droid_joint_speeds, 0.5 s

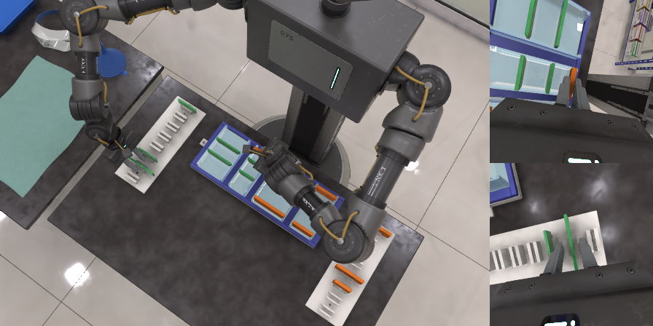R joints 80 51 -119 88 -37 16 -142, 495 -336 38, 0 44 -90, 100 0 0, 30. L joints 70 12 -111 120 -46 -19 -81, 253 -30 67, -26 -44 -86, -96 0 29, 9. Torso joints 871. Base. Camera 712 204 1454, -27 -18 -95, -57 82 1

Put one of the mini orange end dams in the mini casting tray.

[0.00, 0.00, 0.00, -0.01, 0.00, 0.01, -0.01, 0.73, -0.14, -0.18, -0.17, 0.17, -0.07, -0.86, 0.02, 1.00, 0.000, 0.000, 0.000, 0.000]
